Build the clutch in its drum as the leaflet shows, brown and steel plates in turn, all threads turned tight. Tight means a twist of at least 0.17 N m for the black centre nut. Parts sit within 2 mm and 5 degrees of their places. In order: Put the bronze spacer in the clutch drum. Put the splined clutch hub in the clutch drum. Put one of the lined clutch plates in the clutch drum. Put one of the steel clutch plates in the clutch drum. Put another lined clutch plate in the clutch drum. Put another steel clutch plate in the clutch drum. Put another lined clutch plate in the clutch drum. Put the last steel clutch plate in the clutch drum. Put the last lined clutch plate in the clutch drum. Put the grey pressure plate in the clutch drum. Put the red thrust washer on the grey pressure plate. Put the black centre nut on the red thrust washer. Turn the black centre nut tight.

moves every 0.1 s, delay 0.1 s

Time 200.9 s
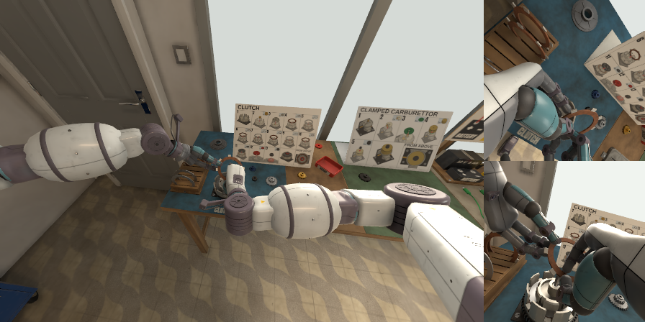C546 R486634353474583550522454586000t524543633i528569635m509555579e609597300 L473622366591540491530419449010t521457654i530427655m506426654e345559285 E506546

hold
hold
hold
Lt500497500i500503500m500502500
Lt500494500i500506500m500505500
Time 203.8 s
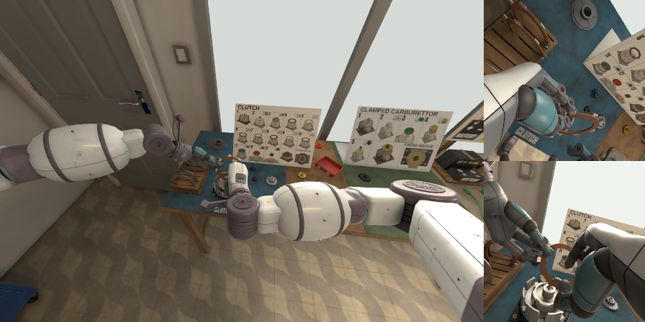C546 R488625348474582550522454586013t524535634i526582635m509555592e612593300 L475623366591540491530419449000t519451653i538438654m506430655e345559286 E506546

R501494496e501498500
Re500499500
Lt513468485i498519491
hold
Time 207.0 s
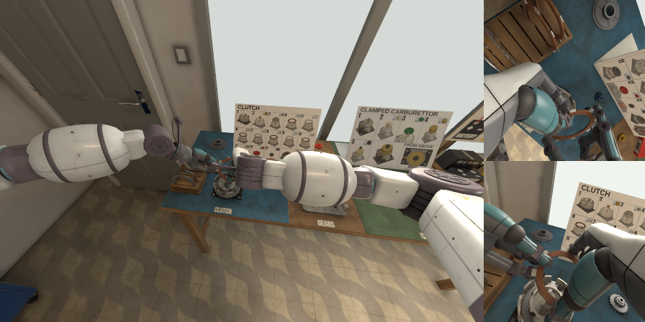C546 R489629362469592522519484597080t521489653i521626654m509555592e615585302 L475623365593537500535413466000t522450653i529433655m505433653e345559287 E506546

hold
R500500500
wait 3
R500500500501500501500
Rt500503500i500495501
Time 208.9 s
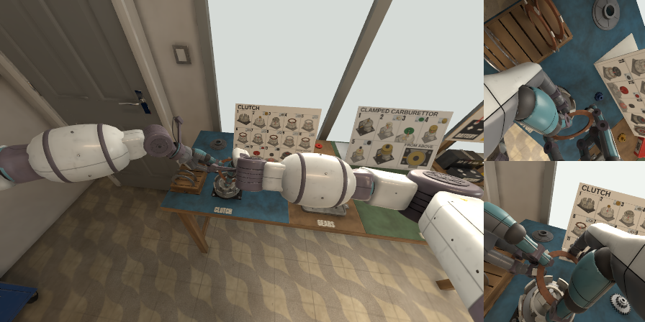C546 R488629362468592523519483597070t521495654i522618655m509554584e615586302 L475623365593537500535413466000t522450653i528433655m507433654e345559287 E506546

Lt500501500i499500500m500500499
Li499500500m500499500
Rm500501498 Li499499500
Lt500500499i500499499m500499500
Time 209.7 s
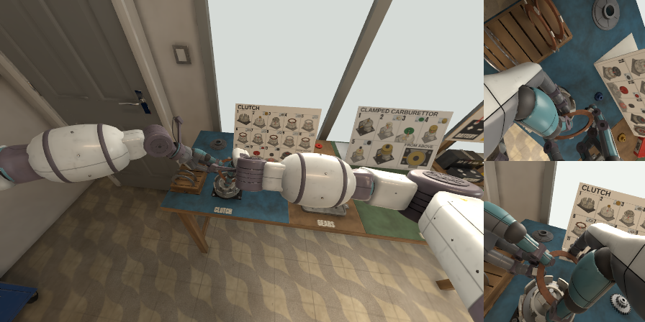C546 R488629362468592523519483597070t522496654i522618655m509555579e615586302 L475623365593537500535413466006t521455653i528429654m507429654e345559287 E506546

Lt500502500
Lm499500500
L498499500
L488495500
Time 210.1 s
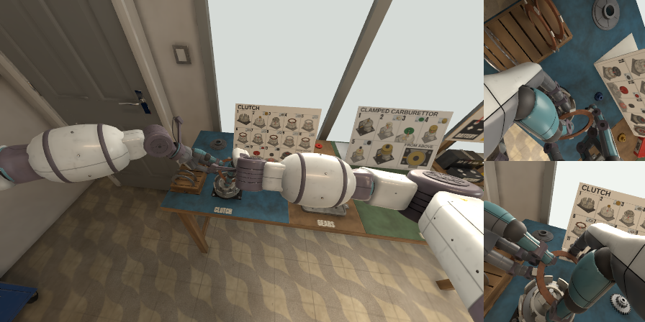C546 R488629362468592523519483597070t522496654i522618655m509555579e615586302 L475623365593537500535413466016t521460653i530424654m506424654e345559287 E506546

L475490500t500499500m500501500
L467489500504503502500
R499499499499500499500 L467491500508506504500t501494498i500503499m500502499
R499500499498497497500 L473495501511509506500t500499500i500502500m500501500
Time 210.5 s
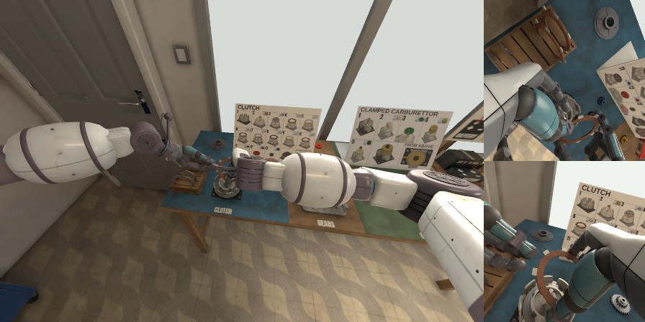C546 R488629362468592523519483597070t522496654i522618655m509555579e615586302 L465620365592539499536415462015t521459653i530424654m506424654e342556281 E506546

R497501500497492494500 L478498502512511507500t500497500
R495503500495489491500e496481512 L482500502513512507500t500493498i500504499m500502499
R494504500494487489500e493477515 L483501502513511507500t500501500i500500501m500501500
R493504499493486488500 L482501501513511507500i500499501
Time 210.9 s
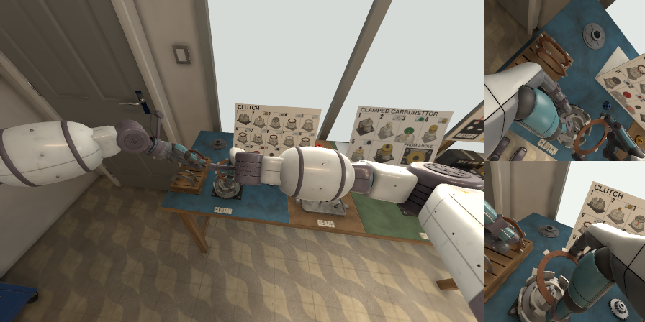C546 R487630361475596514506487599070t522496654i522618655m509555579e614582304 L455619365587549493536427442006t522453652i530428654m506426654e338554274 E506546

R493503499493485487500 L481500501514511507500m500499501
R493503498493485488500 L482500501514511507500
R493504498493486488500 L483501501513511507500
R495506499494487489500e486482513 L483501501513511508500
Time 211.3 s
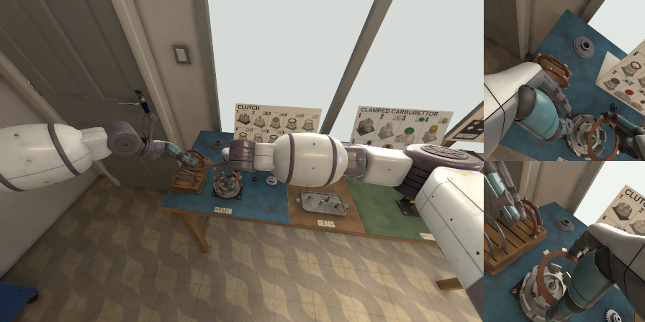C546 R485632360491600502483497599070t522496654i522618655m509555579e610573311 L448620366580559490532444424012t522458653i530426655m506426654e335552269 E506546

R495509499495489491500e487486511 L482501501513511507500
R497513499497493495500 L482500500514511507500
R498516499 L483501500514511507500
R500511500 L483500500513512507500
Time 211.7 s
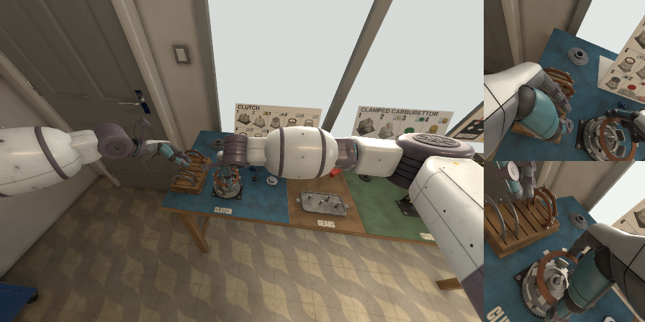C546 R484637359502600495471505595070t522496654i522618655m509555579e605568315 L440620366571570490524463410012t522458653i530426655m506426654e333551263 E506546

R501504500500500500500 L483500501513512507500
L482500501514511507500
L482501500514511507500
L482501499513511507500
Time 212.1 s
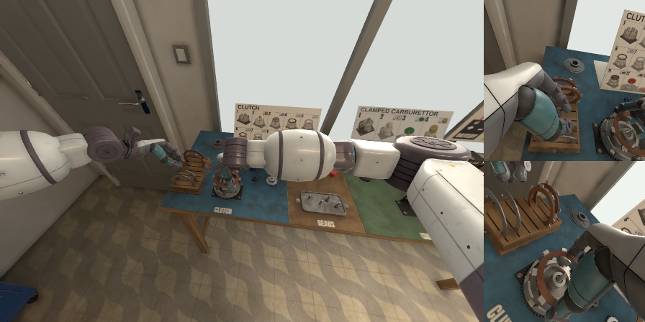C546 R484639359502600495470505595070t522496654i522618655m509555579e604570314 L432621366562579493511483402012t522458653i530426655m506426654e331549258 E506546

L483501500513511507500
L485505500512511506500
L488510499511510506500
L495515499507506504500
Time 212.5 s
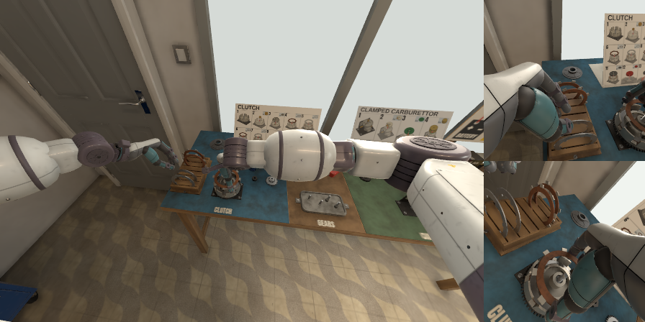C546 R484639359502600495470505595070t522496654i522618655m509555579e605570315 L425623366553585499495501400012t522458653i530426655m506426654e330547253 E506546

L502517499503502501500
L504513500
R500500501 L502505500
hold
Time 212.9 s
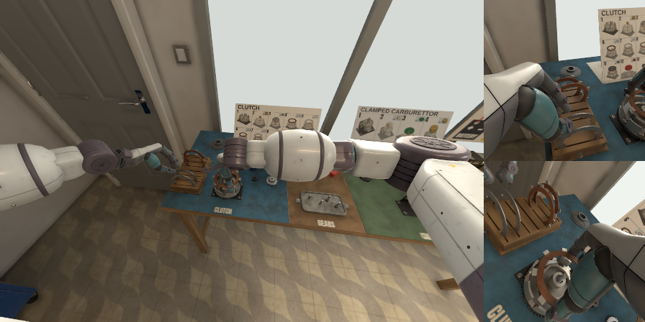C546 R484639359502600495470505595070t522496654i522618655m509555579e605570314 L425628366551586501492506401012t522458653i530426655m506426654e330548253 E506546

hold
R500502499500501500500 L499505505500501500500
R500504499 L500511510500502500500
R500505500 L502513509500502500500
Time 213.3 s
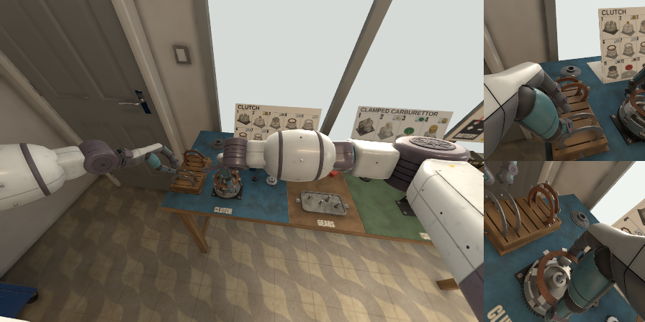C546 R484639359502600495471505596070t522496654i522618655m509555579e604570315 L425629368551586501491506401012t522458653i530426655m506426654e330549254 E506546

R500504501t501514502i500488502m500501499 L503511505e503500510
Rt501511501i500491501 L504508501e502500506
R500501499t501508501i500494501 L504505500t500499501i500503500m500502500
Rt500503500i500497500m500499501 L502506497t500496501i500506500m500505500
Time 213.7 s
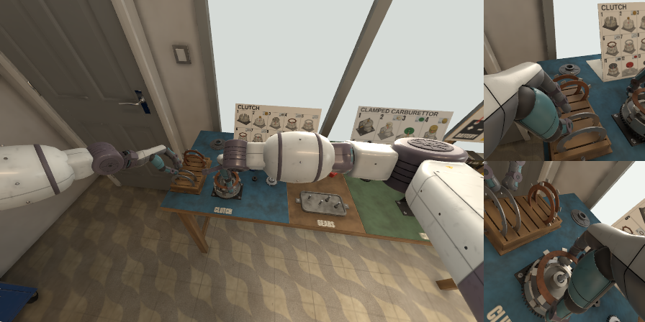C546 R484640359502600495471505596071t522495653i521618655m509556578e604571314 L427634369551586500490506401012t522458653i530426655m506426654e331550258 E506546

Rt499500500i500499500 Li500506499
Rt499499500i500500501 L500500499t500494500i500507500m500505500
Lt500494500i500505500m500505500
Rt500499501i501500501 Lt500496500i500502500m500502500
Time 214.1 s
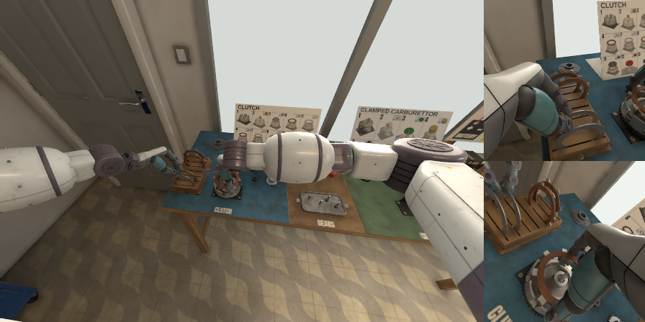C546 R484641359502600495471505596074t522493653i521621655m509555579e604572314 L427635369551586500490506401001t522453654i530433655m506432655e331551258 E506546

Rt500498500i501501500 L500500500t501488495i500508496m500503498
Rt501496499i501505499m500499504 Lt503476490i499515493m501506496
Rt500497499i500507498m500500507 Lt504468485i499521490m501510495
Ri500507498m500499509 Lt504470486
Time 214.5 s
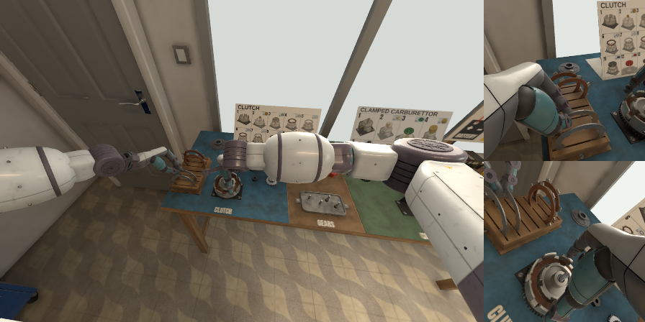C546 R484641359502600495471505596079t522490653i522624654m509554582e604572314 L427635369551586500490506401000t522450653i529434654m506433654e331551258 E506546

Ri500502499m500500508 Lt504470486i500521490
R500496500t500501500i500499500m500500506 L500497500
R501484500501501501500 L500485500
R502472499503502502500m500500502e507487500 L502473500
